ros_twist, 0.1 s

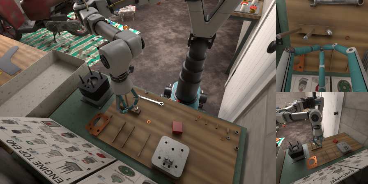R 528 -266 90, 0 0 -100, 59 81 1, 8, tips 0 -10 199, 8 5 199, -9 5 199. Base. Camera 846 -64 662, -57 -25 -78, -32 94 -7

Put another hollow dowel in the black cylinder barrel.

twist: {linear: {x: -0.066, y: -0.108, z: 0.181}, angular: {x: 0.00, y: -0.01, z: 0.12}}
gripper: {position: 0.000}
thumb: {thumb_x: 0.000, thumb_y: 0.000, thumb_z: 0.000}
index: {index_x: 0.000, index_y: 0.000, index_z: 0.000}
middle: {middle_x: 0.000, middle_y: 0.000, middle_z: 0.000}
cmd_vel: {linear: {x: 0.000, y: 0.000}, angular: {z: 0.00}}
